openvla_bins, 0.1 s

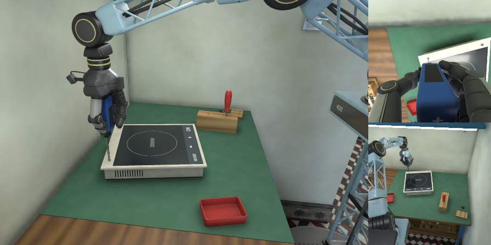R -235 3 784, -2 88 47, 21 -46 86, 36, tips 0 -29 175, 30 29 177, 0 30 177, -30 16 175. Base. Camera 557, 4 -90 -43

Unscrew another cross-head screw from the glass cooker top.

128 128 128 128 128 128 35 128 128 128 128 128 128 128 128 128 128 128 128 128 128 128
